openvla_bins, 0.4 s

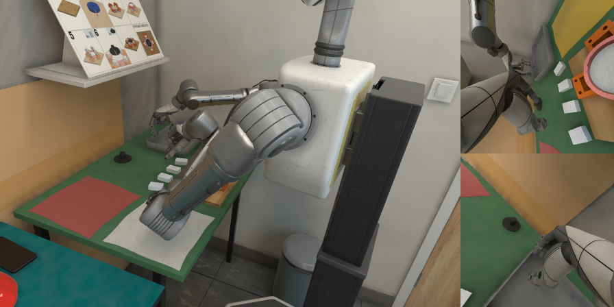R -299 -88 1434, -10 89 45, -99 -14 4, 40, tips 14 23 134, 26 79 135, 6 79 135, -11 43 72. L -227 -4 1202, -67 68 30, 12 50 -86, 23, tips 14 -23 134, 16 -78 135, 7 -47 81, -11 -44 71. Base. Camera 696, 10 -88 -46

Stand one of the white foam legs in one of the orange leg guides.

128 128 128 128 128 128 98 128 128 128 128 128 128 128 128 128 128 128 128 146 118 190 117 142 154 57 128 128 128 128 128 128 128 128 128 128 128 128 128 128 128
